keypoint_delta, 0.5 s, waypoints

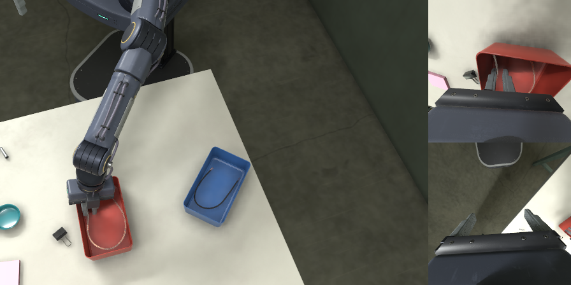R -465 938 859, 0 100 0, 86 0 -52, 110. L -229 1197 380, -14 96 -26, 94 21 26, 13. Camera 1221, 8 89 44, 100 -9 0

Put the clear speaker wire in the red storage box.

R500500500499500500499500500 L501450504
